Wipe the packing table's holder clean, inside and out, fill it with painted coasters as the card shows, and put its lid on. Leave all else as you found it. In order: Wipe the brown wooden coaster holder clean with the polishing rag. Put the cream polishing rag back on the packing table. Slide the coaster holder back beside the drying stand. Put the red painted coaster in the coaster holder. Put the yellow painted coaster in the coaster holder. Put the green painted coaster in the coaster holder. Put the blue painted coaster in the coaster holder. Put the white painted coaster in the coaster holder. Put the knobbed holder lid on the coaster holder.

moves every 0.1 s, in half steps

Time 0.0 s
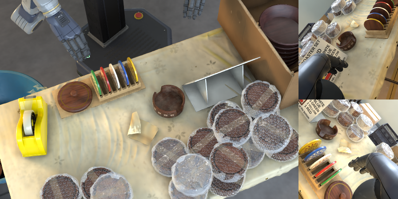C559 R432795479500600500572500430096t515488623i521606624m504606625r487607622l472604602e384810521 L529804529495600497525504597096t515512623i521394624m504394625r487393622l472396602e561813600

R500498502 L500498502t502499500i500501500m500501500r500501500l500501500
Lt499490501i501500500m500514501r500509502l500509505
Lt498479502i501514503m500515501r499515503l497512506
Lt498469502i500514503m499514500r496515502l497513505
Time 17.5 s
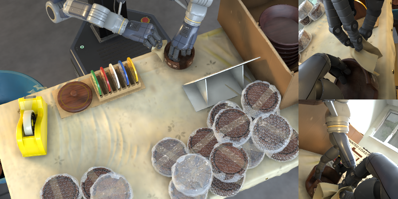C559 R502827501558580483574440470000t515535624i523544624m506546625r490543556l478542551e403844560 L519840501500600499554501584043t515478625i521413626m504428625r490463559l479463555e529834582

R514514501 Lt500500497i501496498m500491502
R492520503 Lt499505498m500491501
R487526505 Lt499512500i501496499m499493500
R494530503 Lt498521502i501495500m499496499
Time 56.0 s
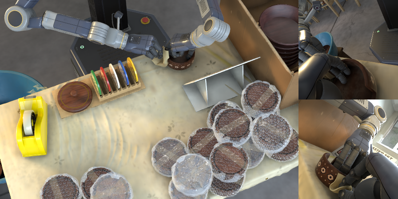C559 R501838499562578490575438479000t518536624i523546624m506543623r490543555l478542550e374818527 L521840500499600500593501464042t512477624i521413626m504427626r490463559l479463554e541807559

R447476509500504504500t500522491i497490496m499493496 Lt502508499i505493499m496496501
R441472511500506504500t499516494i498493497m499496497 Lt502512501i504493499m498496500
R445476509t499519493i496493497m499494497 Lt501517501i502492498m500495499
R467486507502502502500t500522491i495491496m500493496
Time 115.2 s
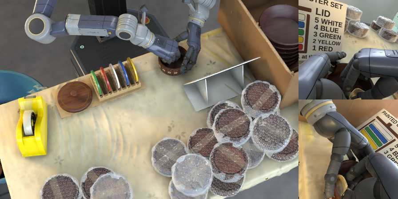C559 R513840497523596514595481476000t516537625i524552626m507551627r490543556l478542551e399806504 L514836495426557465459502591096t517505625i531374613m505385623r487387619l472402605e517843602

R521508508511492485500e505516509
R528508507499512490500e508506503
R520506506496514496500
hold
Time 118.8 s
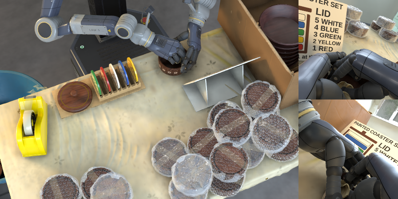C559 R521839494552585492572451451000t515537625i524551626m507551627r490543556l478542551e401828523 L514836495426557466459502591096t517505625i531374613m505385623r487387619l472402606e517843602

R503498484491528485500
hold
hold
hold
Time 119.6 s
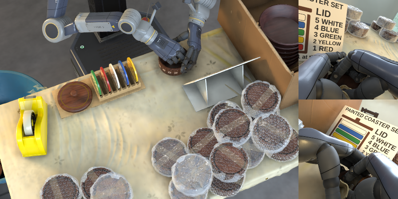C559 R521839496544589509569473432000t515537625i527549625m507552628r490543556l478542551e407831524 L514836495426557465459502591096t517505625i531374613m505385623r487387619l472402606e517843602

R492496519552504521500t505537481e521460446
R494496520550506519500t505537482i492487494m497479487e522468460
R501498512537524508500i493488494e519490488
R508500505522544500500
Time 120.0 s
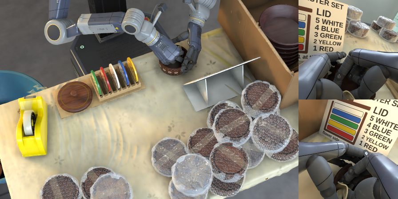C559 R519839498539586532560503420000t514537625i527548624m507552628r490543556l478542551e411825517 L514836495426557465459502591096t516505625i531374613m505385623r487387619l472402606e517843602

R512498499514558503500
R514496495513566509500
R515496493513570511500
R513498491515570511500e568480486
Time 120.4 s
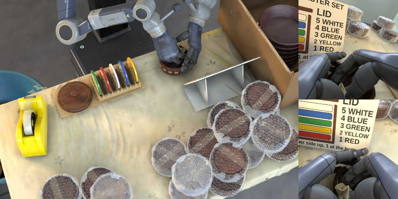C559 R521839497545587521515515402000t512537625i526547624m507552628r490543556l478542551e421826518 L514836495426557465459502591096t516505625i531374613m504385623r487387619l472402606e517843602

R509496487515570509500e568476486
R507496487513566507500e565478494
R505496492508542503500e542486498
hold
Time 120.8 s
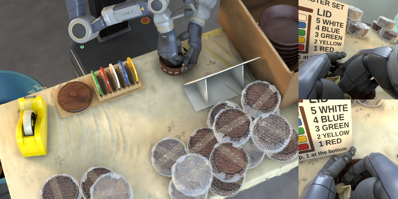C559 R522839494547588511478524405000t512537625i526547624m508552628r490543556l478542551e433821516 L514836495426557465459502591096t516505625i531374613m504385623r487387619l472402606e517843602

hold
hold
hold
hold
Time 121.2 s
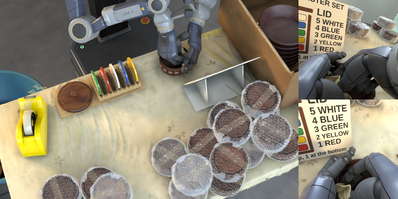C559 R522839494547588511478524405000t512537625i526547624m508552628r490543556l478542551e433821516 L514836495426557465459502591096t516505625i531374613m504385623r487387619l472402606e517843602

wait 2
R504496498
R506496501498496498500
R503498506492472495500
R503498512485446493500
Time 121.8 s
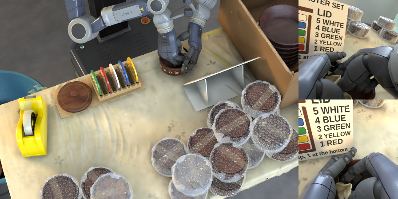C559 R522839494546588513486522403000t512537625i526547624m508552628r490543556l478542551e431822516 L514836495426557465459502591096t516505625i531374613m504385623r487387619l472402606e517843602

R499498516483432488500
R498500518485430487500e431516506
R496500518485430485500
R494500518485430485500
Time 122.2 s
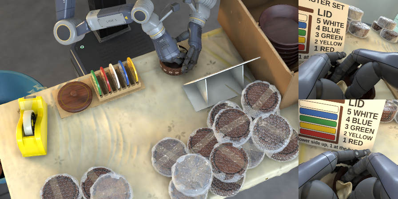C559 R521839497543586526535510407000t513537625i526548624m507552628r490543556l478542551e418825517 L514836495426557465459502591096t516505625i531374613m504385623r487387619l472402606e517843602

R494498518487436489500
R494498520488440497500
R492496519492444503500e487470469
R493496515493448505500e495466465
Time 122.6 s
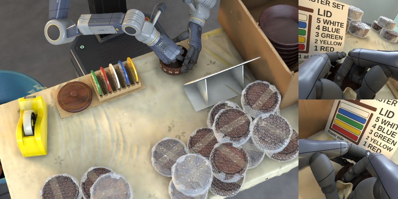C559 R518839499532588536572502431000t513537625i526548624m507552628r490543556l478542551e411823514 L514836495426557465458502591096t516505625i531374613m504385623r487388619l472402606e516843602

R497498514496466504500e500478480
hold
hold
hold
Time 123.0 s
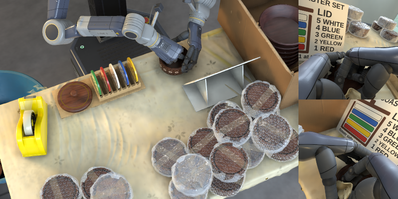C559 R517838500525589538581502441000t513537625i526548624m507552628r490543556l478542551e411820512 L514836495426557465458502591096t516506625i531374613m504385623r487388619l472402606e516843603

R494500501477484510500
R487500493454468522500
R482498482443464527500
R480500478443466527500t505534484i493489495m497480488
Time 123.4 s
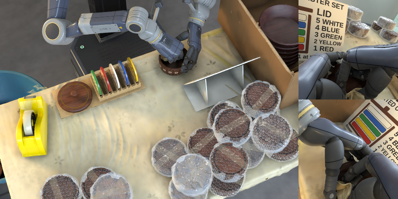C559 R514839497507599515590500457000t513537625i527548624m507552628r490543556l478542551e413813507 L514836495426557465459502591096t517505625i531374613m504385623r487388619l472402606e516843602

R482500480453470528500t504526490i494493497m497484491r500501499e513450467
R487502487463474531500t504523492i496493497m498486492
R489502489469478533500
R489502489469478533500i497490496
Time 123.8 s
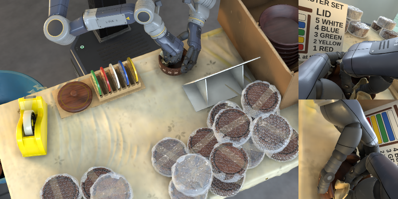C559 R510839493485597484596511475000t513537625i524550625m506552627r490544555l478542551e417803500 L514836495426557465459502591096t517505625i531374613m504385623r487387619l472402606e517844602

R487504487469478533500
R487504487471478529500
R491502487483474514500t504524491
R495500487494468499500t504520493i498492497m499487494e472492495
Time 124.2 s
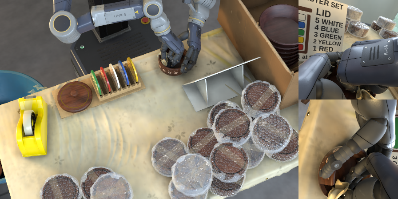C559 R508839489472588461596526489000t513537625i523550626m506552627r490544555l478542551e421797498 L514836495426557465459502591096t517505625i531374613m504385623r487387619l472402606e516844602

R497500486499464492500t504523491i498490496m499486493
R501500486499464492500t504527489i497489495m498484491
R505502490497460492500t505530487i496487494m498483490
R505502490497458494500t505533485i495486494m499481489
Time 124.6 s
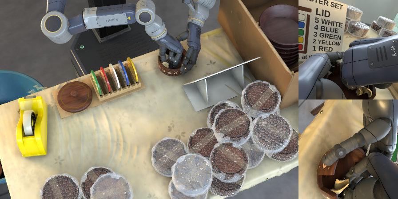C559 R509839487488588454596521516000t514538625i524550625m507551627r490544555l478542551e414797498 L514836495426557465459502591096t517504625i531374613m504384623r487387619l472402606e516843602

R503500494498472496500t505536483i495484493m497480488
Rt505537481i495483492m496479487
hold
hold
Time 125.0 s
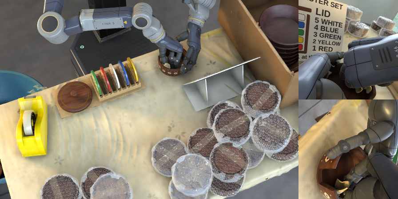C559 R510839486496587452594520528000t514538625i523551626m507551627r490544555l478542551e412797498 L514836495426557465459502591096t518504625i531374613m504384623r487387619l472402606e516843602

hold
hold
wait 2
R496500498500496500500
R494498497498490500500
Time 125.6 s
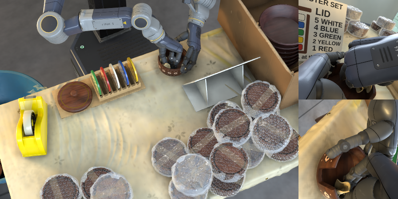C559 R510839486497588452593520530000t515538625i524551626m507551627r490544555l478542551e412798498 L514836495426557465459502591096t518504625i531374613m505384623r487387619l472402606e517843602

R496498496492468497500
R501500494486444497500
R505500494480432498500e482490498
R507500495476432500500
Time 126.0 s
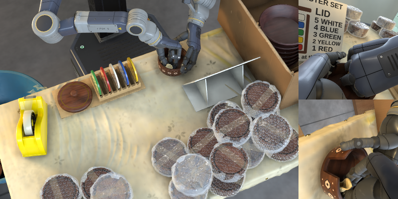C559 R511839485519582445575524562000t515539625i524551626m507551627r490544555l478542551e408797498 L513836495426557465459502591096t518504625i531374613m504384623r487387619l472402606e517843602

R509500495480438500500
R510500497488442503500
R512500497494446503500
R512498497498448504500
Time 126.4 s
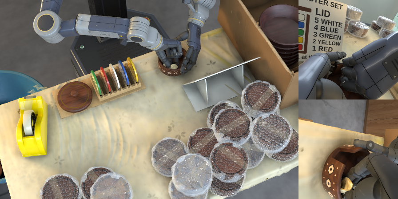C559 R514839485539578451543531585000t515539625i524551626m507551627r490544555l478542551e410796498 L514836495426557465459502591096t518504625i531374613m504384623r487387619l472402606e516843602

R512498499498450502500
R514498501498452500500e531490495
R510500501498470500500
hold
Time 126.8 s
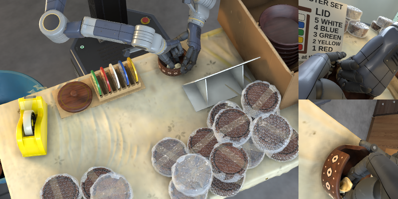C559 R516839485550578462519532593000t515539625i524551626m507551627r490544555l478542551e415794497 L514836495426557465459502591096t518504625i531374613m504384623r487387619l472402606e517843602

hold
R502498498500496500500
R502496496500498500500
R498496496500520500500
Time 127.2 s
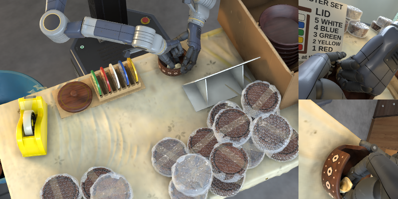C559 R516839485550578462520532593000t515539625i524552626m507551627r490544555l478542551e415794497 L514836495426557465459502591096t518504625i531374613m504384623r487387619l472402606e517843602

R492498495502542498500
R486498495502554498500
R484498497500556496500
R486498499505558494500e472498501
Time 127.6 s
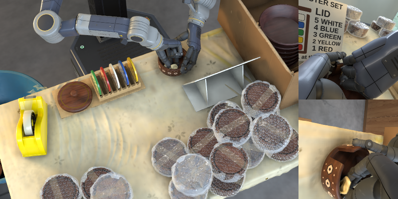C559 R513839484534578448554530579000t515539625i524552626m507551627r490544555l478542551e410795497 L514836495426557465459502591096t518504625i531374613m504384623r487387619l472402606e517843602

R486498499511562495500
R486498497518568498500
R488498497522572500500
R488498499520576502500
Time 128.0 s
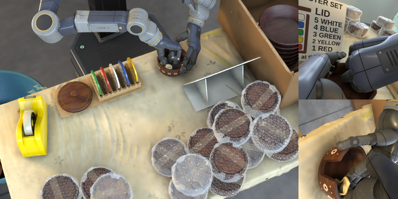C559 R510839485507585448586521546000t515539625i524551626m507551627r490544555l478542551e408795497 L513836495426557466459502591096t518503625i531374613m505384623r487388619l472403606e517844602

R488498503516574503500e524498498
R489498507510564505500e528492497
R491498507505550507500e528494497 Lt498470501
R493500505502530504500e518498498
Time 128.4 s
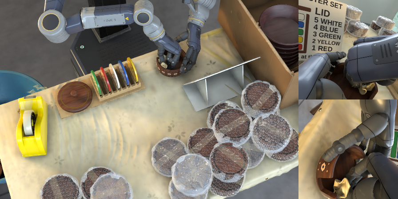C559 R507839486483589457597522508000t515539625i524551626m507551627r490544555l478542551e413794497 L513836495425557466459502591096t517502626i531374613m505384623r487388619l472403606e516843602

Lm499526503
Lt499470501
hold
hold
R502500498498480498500
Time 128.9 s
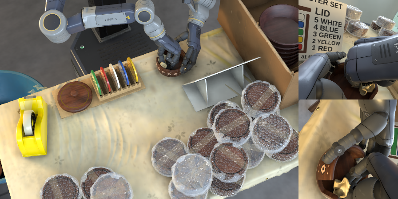C559 R507839486482588457597522505000t515539625i524551626m507552627r490544555l478542551e414794497 L513836495426557466459502591096t518502626i531374613m505384623r487388619l472403606e517843602

R507500495497458494500
R509502493493440493500
R511502495486430495500
R510500497480424496500e480494500
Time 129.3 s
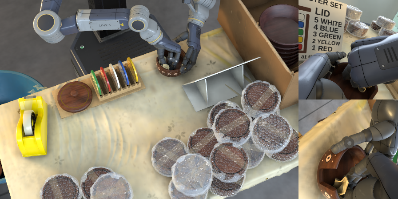C559 R509839485504586449588521542000t515539625i524551626m507551627r490544555l478542551e409795497 L513836495426557466459502591096t518502626i531374613m504384623r487388619l472403606e517843602

R510500499478426498500e486492499
R510500499480432500500e500494498
R512500499486436503500e510498499
R514500499492440503500t504533484i495483492m497481488e522500498
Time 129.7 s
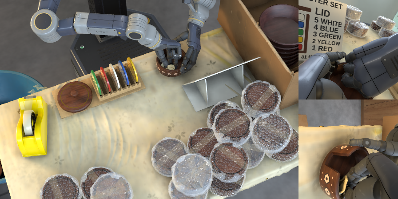C559 R513839484532578447557530577000t515539625i524551626m507551627r490544555l478542551e408794497 L513836495426557466459502591096t518502626i531374613m504384623r487388619l472403606e517843602

R514500499498444504500t503525489i496487494m497484491e530498497
R514500501498446502500t502521492i497490496m498487493e534498497
R514500501496454500500t502522491i497489495m498486492e532496497
R504500500498492500500t502526489i497487494m497484491
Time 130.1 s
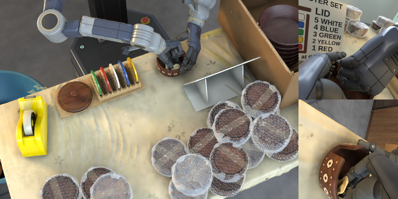C559 R516839485549578461523532592000t515539625i524552626m507551627r490544555l478542551e414793496 L513836495426557466459502591096t518502626i531374613m504384623r487388619l472403606e517843602

R494500499502532500500t503529487i496485494m498483490
R486500499502552498500t503532485i495484493m497481489
R484500501500556496500t503529487i494486494m497483490
R486500503506560497500t504532485i493487494m498481489e476498502
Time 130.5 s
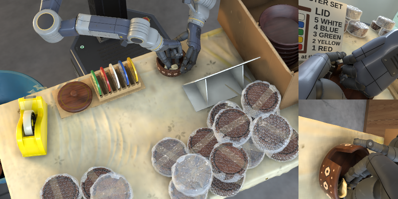C559 R513839484536578448551531581000t515539625i526550625m507551627r490544555l478542551e409794497 L513836495426557466459502591096t518502626i531374613m504384623r487388619l472403606e517843602

R488500503514562495500t503525490i494490496m498485492e486496501
R490498503520568498500t502519493i497491496m498488493
R489498505522574500500t503521492i497490496m498487493
R491498505520576502500t503519493i497491496
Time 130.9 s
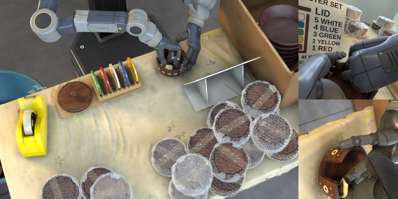C559 R510839484509585448585521549000t513539625i525550626m503551627r490544555l478542551e408793497 L513836495426557466459502591096t518502626i531374613m504384623r487388619l472403606e517843602

R491500505516576503500
R491500507509564507500m504489494
R489498511505548507500e531488495
R493498507502528504500e516490496
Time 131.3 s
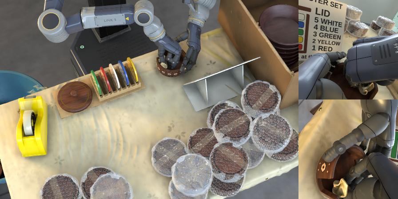C559 R507839486483588457597522507000t515539625i524552626m507551627r490544555l478542551e414792496 L513836495426557466459502591096t518502626i531374613m504384623r487388619l472403606e517843602

R498500504t502520493
hold
hold
R503498516523520488500
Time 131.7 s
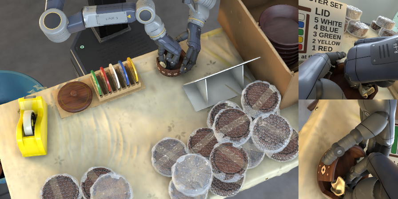C559 R507839486481588457597523503000t516539625i524552626m508551627r490544555l478542551e415792496 L513836495426557466459502591096t518502626i531374613m504384623r487388619l472403606e517844602

R505496531548542478500i497489496
R503496534557550473500t501521492m497487493
R503496532557548475500
R506498523554542485500e493532515
